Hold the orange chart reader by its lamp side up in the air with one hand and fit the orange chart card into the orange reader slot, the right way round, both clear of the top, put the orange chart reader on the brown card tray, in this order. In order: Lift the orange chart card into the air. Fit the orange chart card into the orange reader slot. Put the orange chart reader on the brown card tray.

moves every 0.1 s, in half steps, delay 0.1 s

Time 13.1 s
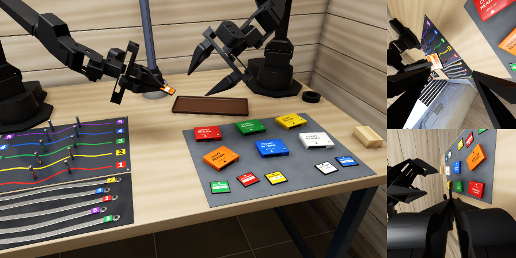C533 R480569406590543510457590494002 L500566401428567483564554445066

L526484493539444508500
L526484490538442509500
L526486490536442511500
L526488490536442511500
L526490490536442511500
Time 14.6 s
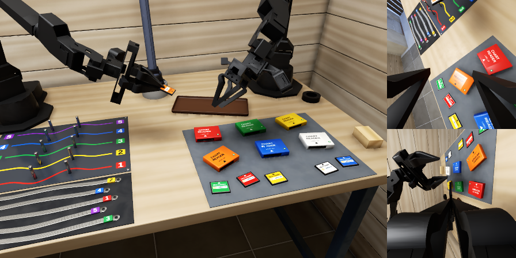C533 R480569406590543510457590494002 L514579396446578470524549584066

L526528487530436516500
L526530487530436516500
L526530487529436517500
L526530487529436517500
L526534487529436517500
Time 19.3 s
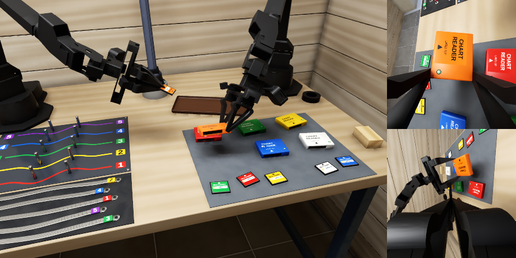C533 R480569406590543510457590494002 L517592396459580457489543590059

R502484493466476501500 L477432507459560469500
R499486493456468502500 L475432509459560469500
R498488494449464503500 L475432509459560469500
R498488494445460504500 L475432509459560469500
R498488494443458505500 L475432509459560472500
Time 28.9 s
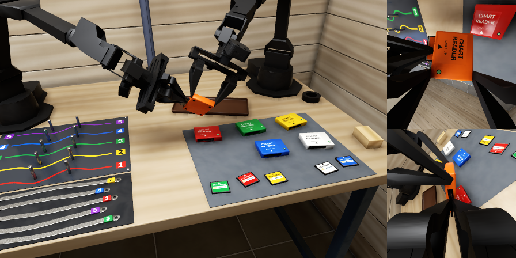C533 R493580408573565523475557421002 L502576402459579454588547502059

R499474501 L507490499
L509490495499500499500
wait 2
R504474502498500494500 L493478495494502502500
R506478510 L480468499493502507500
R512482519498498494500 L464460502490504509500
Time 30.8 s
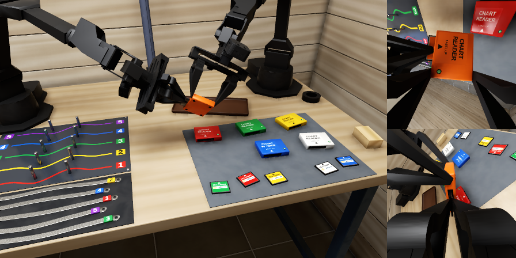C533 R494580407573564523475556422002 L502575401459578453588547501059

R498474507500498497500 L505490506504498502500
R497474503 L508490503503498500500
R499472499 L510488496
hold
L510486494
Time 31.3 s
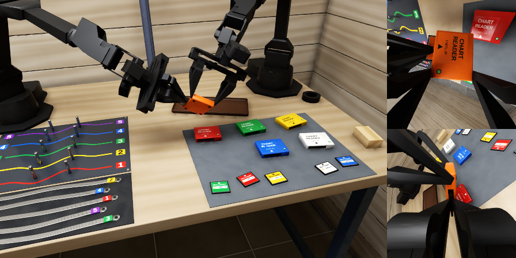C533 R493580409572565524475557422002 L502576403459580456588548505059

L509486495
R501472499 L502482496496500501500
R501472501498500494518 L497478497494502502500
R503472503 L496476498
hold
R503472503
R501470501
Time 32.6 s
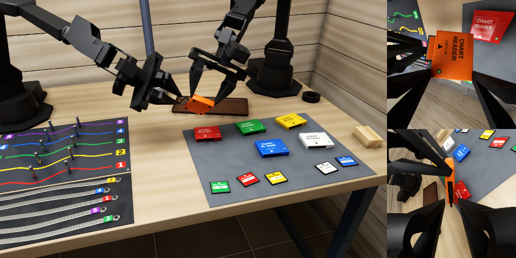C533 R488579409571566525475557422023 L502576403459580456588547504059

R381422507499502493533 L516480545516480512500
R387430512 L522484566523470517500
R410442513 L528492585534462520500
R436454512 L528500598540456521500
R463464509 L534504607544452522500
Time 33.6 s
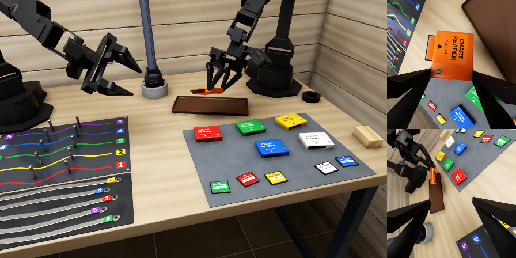C533 R462568411572565524475557422065 L513583432460589477560544567059

L537518604547450523500
R499474501 L537518604547450523500
L535528600545448524500
L533540591541450522500
L526560568532464515500
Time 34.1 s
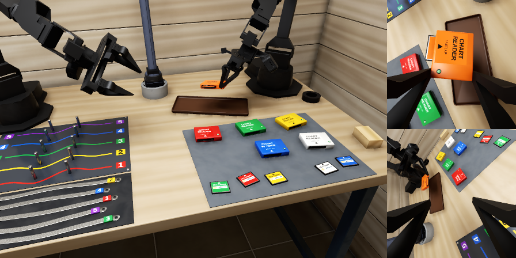C533 R462568411572565524475557422065 L521589453454589493526521594059

L516572539521478508500
L509564516
L504550504
L501528499
hold
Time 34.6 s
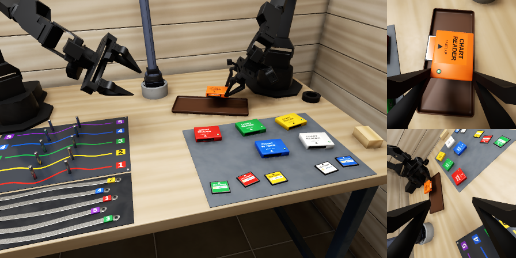C533 R462568411572565524475557422065 L525602462450587499511507599059

L500504497500496500500
hold
hold
L499502499
L495508497499498501500
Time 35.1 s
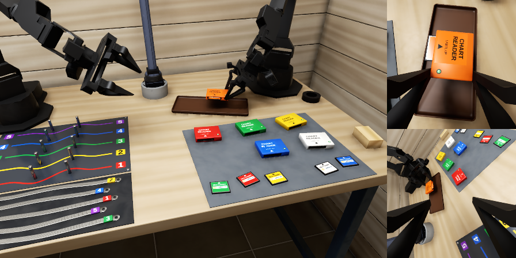C533 R462568411572565524475557422065 L525603462450587499509507599059

L489520499
L482530500496498501500
L480536502
L483538502
L489532499
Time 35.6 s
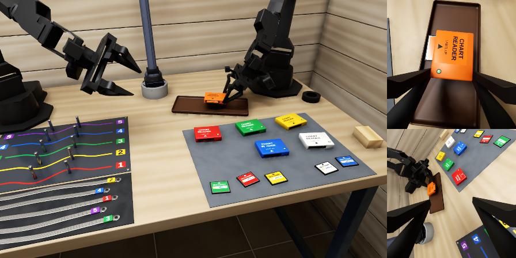C533 R462568411572565524475557422065 L523607462450587497509509599059

L494526500
L497516500
L497510500
hold
hold
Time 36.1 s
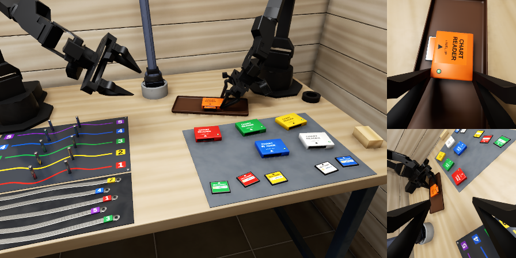C533 R462568411572565524475557422065 L521612462449586496507508599059

hold
L503506503499504499510
hold
hold
L503504503499502499500
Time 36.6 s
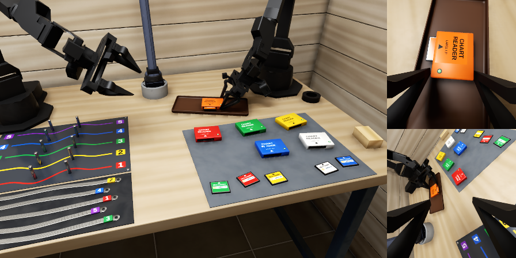C533 R462568411572565524475557422065 L521612461449586496507509599066

L501500501
L498482494496500501500
L492460485494498505500
L490440485
L491424484
L502406487
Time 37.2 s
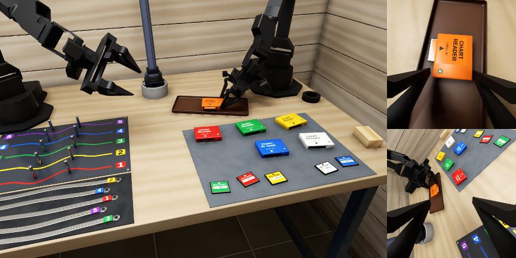C533 R462568411572565524475557422065 L521608461449586495505509599066

L513388491
L520380493
L522386494
L519408494
L513430494
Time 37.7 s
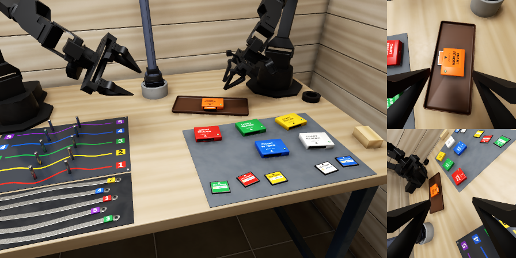C533 R462568411572565524475557422065 L524591461448585495505509599066

L507454493
hold
hold
hold
hold
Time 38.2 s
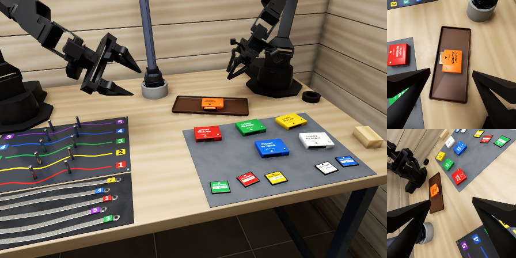C533 R462568411572565524475557422065 L526584461448586496507509599066

hold
hold
hold
hold
hold
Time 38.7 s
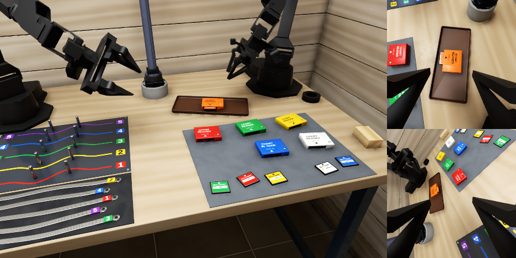C533 R462568411572565524475557422065 L526584461448586496507509599066

hold
hold
hold
hold
hold
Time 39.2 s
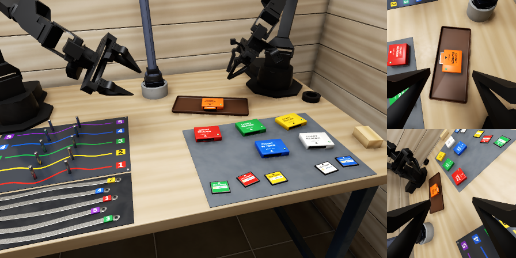C533 R462568411572565524475557422065 L526584461448586496507509599066

done
